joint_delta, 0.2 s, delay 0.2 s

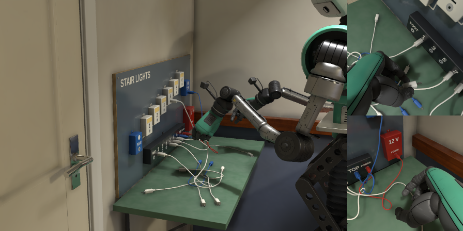R joints -1 27 -25 128 -10 -74 94, 455 -143 958, 43 41 -80, 70 -71 1, 14, tips 15 27 124, 16 68 125, 6 43 74, -10 40 66, -22 39 60. L joints 14 11 -24 110 -6 -91 118, 509 121 943, 49 -48 -73, -23 -87 43, 1, tips 16 -36 124, 16 -59 125, 7 -45 63, -10 -43 56, -22 -41 51. Torso joints 356. Base. Camera -159 1525 1389, 47 -85 -23, -87 -48 1

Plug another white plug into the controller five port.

R500500500501500500500501t500500500i500501499m500500500r500500500l500500500 L634472450270527539781499t501487496i502514495m500500501r500500500l501500501 B500500500
